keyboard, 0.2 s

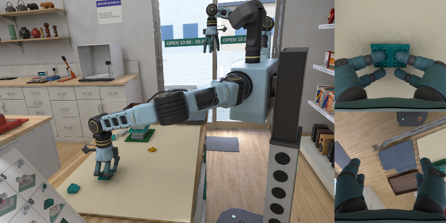R 264 92 1425, 0 100 0, -53 0 -85, 112, tips 19 -66 131, 19 66 131, -19 66 131, -19 -66 131. L -259 507 776, 0 100 0, 13 0 99, 16, tips 19 16 109, 19 -16 109, -19 -16 109, -19 16 109. Base. Camera 518, -2 31 95, 100 6 0

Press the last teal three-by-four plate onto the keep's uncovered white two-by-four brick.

L> x6 thumb 0 -5 -1 index 0 5 -1 middle 0 5 0 ring 0 -5 0
